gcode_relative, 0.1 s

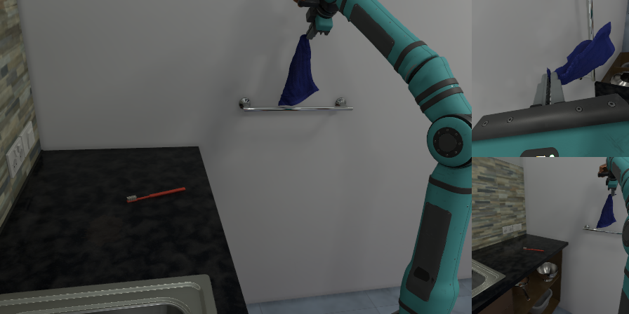R 642 -324 462, 51 -48 -71, -47 53 -70, 4. Camera 79 965 657, 48 -76 -44, -82 -57 7

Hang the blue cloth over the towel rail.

G91 G1 X10.8 Y-9.7 Z-2.6 A1.4 B-1.5 C-2.1 S0.0
